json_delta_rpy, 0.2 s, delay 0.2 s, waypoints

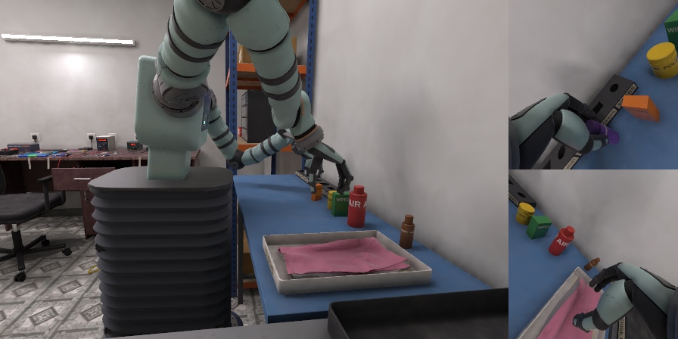R 402 -289 151, 0 0 -100, 100 1 0, 49, tips 12 9 104, 18 70 105, 4 70 105. L 514 168 75, 0 1 -100, -100 3 0, 16, tips 13 -23 105, 17 -52 106, 4 -52 106. Base. Camera 187 -861 308, 8 98 -19, 100 -8 1

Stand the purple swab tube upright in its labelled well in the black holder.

{"right": {"position": {"x": 0.3, "y": 0.0, "z": -0.1}, "rotation": {"roll": 0.0, "pitch": -0.1, "yaw": -0.5}, "thumb": {"thumb_x": 0.1, "thumb_y": 0.4, "thumb_z": 0.0}, "index": {"index_x": 0.0, "index_y": 0.2, "index_z": 0.0}, "middle": {"middle_x": 0.0, "middle_y": 0.2, "middle_z": 0.0}}, "left": {"position": {"x": 19.6, "y": -8.6, "z": 24.0}, "grip": 0.03, "thumb": {"thumb_x": 0.8, "thumb_y": -10.4, "thumb_z": -2.3}, "index": {"index_x": -0.4, "index_y": 8.1, "index_z": -2.4}, "middle": {"middle_x": 0.2, "middle_y": 3.9, "middle_z": -1.4}}, "base": {"forward": -0.3, "left": 0.1, "turn_left": 0.1}}
